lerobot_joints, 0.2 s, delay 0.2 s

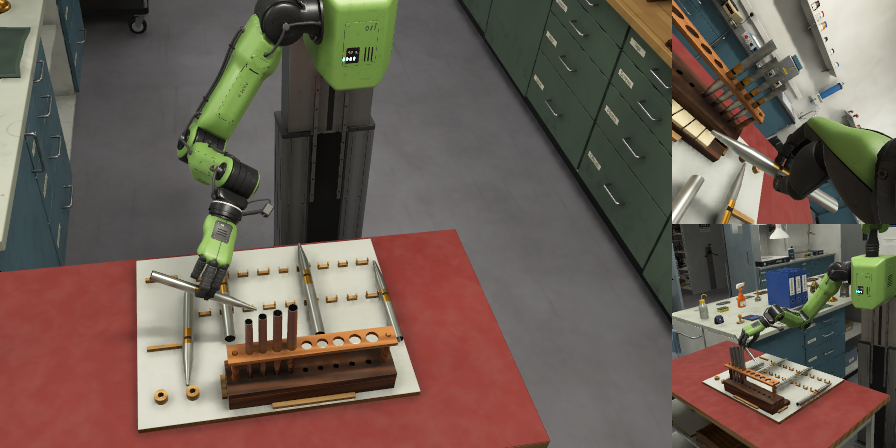R joints 11 35 111 -74 14, 550 -414 1076, 19 -45 -87, 94 -16 29, 13, tips 14 33 124, 24 60 125, 7 61 124, -10 36 63. Torso joints 832. Base. Camera 1529 -478 2167, -69 23 -68, 25 97 6
{"j1.pos": 11.0, "j2.pos": 35.2, "j3.pos": 111.4, "j4.pos": -73.8, "j5.pos": 13.8, "grip.pos": 13, "thumb_x.pos": 14.3, "thumb_y.pos": 32.8, "thumb_z.pos": 124.1, "index_x.pos": 24.2, "index_y.pos": 60.3, "index_z.pos": 125.1, "middle_x.pos": 7.0, "middle_y.pos": 61.0, "middle_z.pos": 124.3, "ring_x.pos": -9.7, "ring_y.pos": 35.9, "ring_z.pos": 63.5, "t1.pos": 832.2, "forward.pos": 0.0, "left.pos": 0.0, "turn_left.pos": 0.0}

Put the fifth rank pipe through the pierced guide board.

{"j1.pos": 12.1, "j2.pos": 30.2, "j3.pos": 113.2, "j4.pos": -66.4, "j5.pos": -3.7, "grip.pos": 0, "thumb_x.pos": 17.4, "thumb_y.pos": 57.5, "thumb_z.pos": 114.4, "index_x.pos": 21.8, "index_y.pos": 48.0, "index_z.pos": 120.4, "middle_x.pos": 6.0, "middle_y.pos": 50.7, "middle_z.pos": 119.6, "ring_x.pos": -9.8, "ring_y.pos": 36.6, "ring_z.pos": 62.9, "t1.pos": 832.2, "forward.pos": 0.0, "left.pos": 0.0, "turn_left.pos": 0.0}
